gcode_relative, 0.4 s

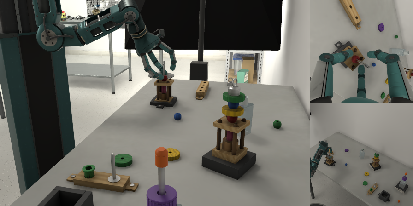R 308 310 117, 50 32 -81, 81 -51 30, 44, tips 0 -33 152, 23 13 150, -28 16 152. Base. Camera 1097 -422 372, -72 62 -33, 66 75 -1

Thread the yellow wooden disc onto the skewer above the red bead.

G91 G1 X10.5 Y-9.7 Z69.3 A-0.1 B-0.5 C-2.9 S70.5
M100 (thumb) 0.0 -4.9 0.1
M100 (index) 6.0 3.8 0.5
M100 (middle) -3.7 1.5 0.0
